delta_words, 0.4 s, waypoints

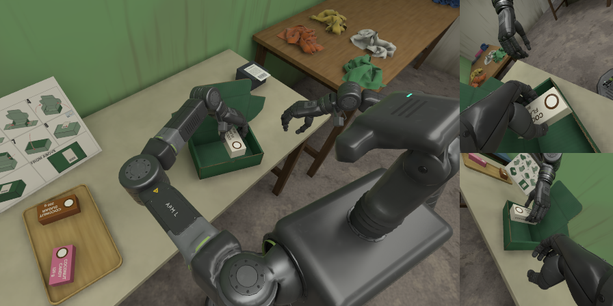R 296 697 658, -10 99 2, -96 -10 26, 29, tips 15 25 124, 21 68 125, 4 69 125, -12 69 121, -28 72 109. L 82 727 627, 0 100 -1, -93 0 -37, 51, tips 15 -12 124, 21 -77 126, 4 -77 125, -13 -77 122, -27 -90 109. Base. Camera 1644, 8 79 61, 100 -10 0

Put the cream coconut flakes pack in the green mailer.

R right 0 tipaway 0 close 1t500500500i500500500m500499500r500500500l500500500 L right 25 down 2 away 18 cw 1 close 15t501487498i500507499m500504500r500501500l500500500 B500500500
